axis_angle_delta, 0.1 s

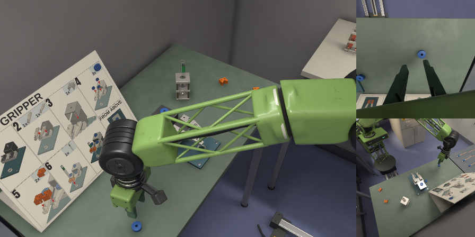R 1079 321 71, 0 0 -100, -2 100 0, 36. Base. Camera 822 670 844, 26 -63 -73, -93 -36 -1

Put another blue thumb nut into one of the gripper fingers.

position: -0.3 1.9 -2.8; rotation: 0.00 0.00 1.00 14.0
base: 0.0 0.0 0.0
